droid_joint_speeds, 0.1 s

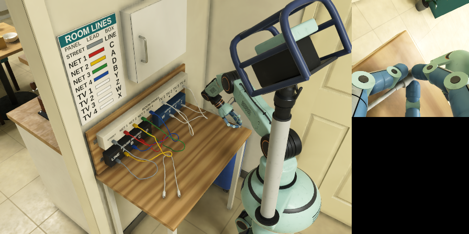R joints 31 66 68 -26 86 -142, 310 -350 40, -79 -8 -60, -36 86 36, 9, tips 0 -12 147, 9 5 147, -11 10 144. Torso joints 300. Base. Camera -186 913 1200, 46 -61 -64, -80 -60 -1

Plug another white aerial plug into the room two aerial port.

[-0.03, -0.02, -0.08, 0.02, 0.10, -0.03, 1.00, 0.000, 0.000, 0.000, 0.000, 0.000, 0.000, 0.000, 0.000, 0.000, 0.000, 0.000, 0.000, 0.00]
